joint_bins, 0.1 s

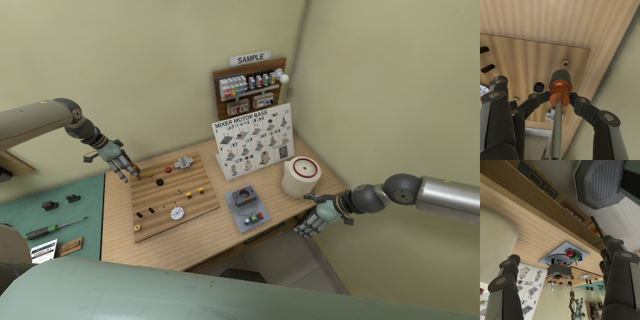R joints 92 70 -124 125 -37 -4 -29, 400 -205 947, 11 46 -88, -97 25 1, 126, tips 0 -75 145, 23 74 147, 0 74 147, -23 74 146. L joints 94 65 -120 63 -61 23 -53, 538 570 960, 9 -18 -98, 82 57 -2, 24, tips 0 21 144, 23 -86 142, 0 -21 146, -23 -79 144. Torso joints 852. Base. Head 7 51. Camera 131 11 1572, 62 7 -78, 11 -99 0

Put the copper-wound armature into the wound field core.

128 128 128 128 128 128 128 255 128 128 128 128 128 128 128 128 128 128 128 128 130 133 133 147 126 118 140 19 128 128 128 128 128 128 128 128 128 128 128 128 128 128 128 128 128 128
